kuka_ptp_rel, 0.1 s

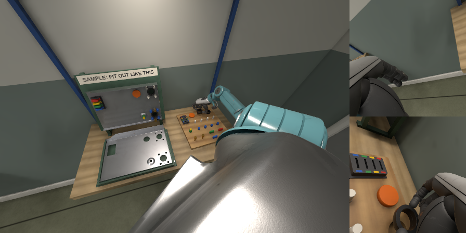R joints -4 48 30 64 73 -62 -53, 342 -641 51, 0 0 -100, 100 9 0, 24, tips 16 20 107, 17 74 107, 6 44 64. L joints 11 65 -5 144 49 -88 49, 362 302 255, 0 0 -100, -100 0 0, 96, tips 15 12 123, 21 -106 124, 4 -106 125. Torso joints 435. Base. Head -50 46. Camera 84 -62 633, 45 -53 -72, -76 -65 0

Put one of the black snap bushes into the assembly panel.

R: PTP_REL {A1 -1.11, A2 -1.00, A3 -0.91, A4 4.33, A5 -0.35, A6 -0.69, A7 0.63}
R: GRIP(8.9)
R: SET_thumb({thumb_x 0.9, thumb_y 1.6, thumb_z -0.9})
R: SET_index({index_x 0.1, index_y -2.2, index_z -0.2})
